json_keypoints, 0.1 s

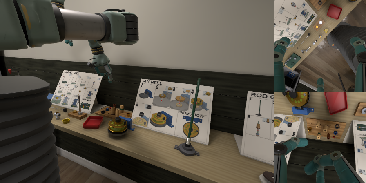R 529 59 263, 31 -3 -95, 15 99 2, 47, tips 0 -40 143, -19 -11 103, -28 16 147. L 373 258 457, 0 0 -100, 0 -100 0, 142, tips 0 82 147, 71 -41 147, -71 -41 147. Base. Camera 102 -532 378, 75 62 -24, 65 -76 5
{"right": {"points": [491.9, 62.6, 376.8, 524.2, 25.9, 262.2, 534.4, 91.7, 263.4], "thumb": [0.0, -39.8, 143.1], "index": [-18.9, -10.7, 103.4], "middle": [-28.0, 16.2, 146.7]}, "left": {"points": [373.2, 258.3, 577.0, 373.0, 177.0, 457.2, 372.8, 339.1, 456.8], "thumb": [0.0, 82.0, 146.6], "index": [71.1, -41.0, 146.5], "middle": [-71.1, -41.0, 146.5]}, "base": [0.0, 0.0, 0.000]}

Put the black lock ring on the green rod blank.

{"right": {"points": [492.2, 117.4, 324.4, 534.3, 80.3, 213.3, 547.0, 144.8, 216.1], "thumb": [0.0, -38.2, 142.3], "index": [-18.9, -10.8, 101.2], "middle": [-28.1, 16.3, 146.7]}, "left": {"points": [373.2, 258.2, 577.0, 373.1, 176.8, 457.2, 372.8, 338.9, 456.8]}, "base": [0.0, 0.1, 0.000]}
